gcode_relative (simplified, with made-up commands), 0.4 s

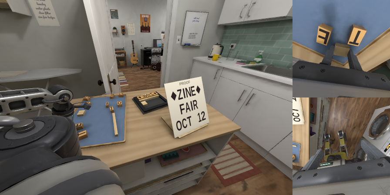R 300 -163 430, 0 0 -100, 0 -100 0, 110. L 59 525 29, -20 5 -98, -24 -97 0, 39. Base. Head 45 32. Camera 104 64 414, 60 60 -52, 71 -71 0

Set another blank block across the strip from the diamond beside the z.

T2 G91 G1 X5.9 Y-1.2 Z30.8 A0.0 B-0.1 C1.5 S32.7
